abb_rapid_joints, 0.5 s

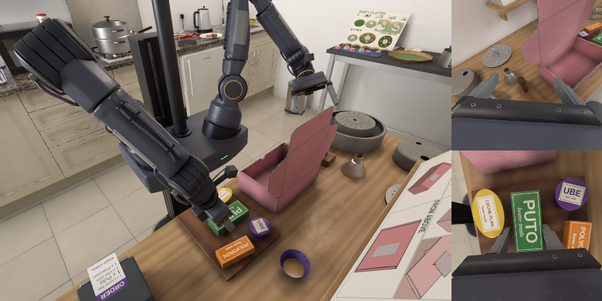R joints 12 32 14 116 -12 33 101, 407 -133 35, 1 36 -93, 100 -3 0, 61. L joints 52 -7 -4 130 63 55 33, 355 343 198, 76 -38 -52, -57 -78 -26, 110. Torso joints 530. Base. Camera 748 -382 586, -63 50 -60, 63 77 -3
T_ROB_R: MoveAbsJ [12.2,32.2,14.3,116.0,-11.8,32.7,101.5], vmax, fine, tool0;
T_ROB_R: g_MoveTo 60.6;
T_ROB_L: MoveAbsJ [51.8,-7.4,-3.5,130.3,63.0,54.5,32.7], vmax, fine, tool0;
T_ROB_L: g_MoveTo 110.0;
Set_torso [529.7];
Set_base [0.0,0.0,0.0];

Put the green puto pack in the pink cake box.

T_ROB_R: MoveAbsJ [12.1,30.7,14.7,115.9,-11.2,34.2,101.5], vmax, fine, tool0;
T_ROB_R: g_MoveTo 40.6;
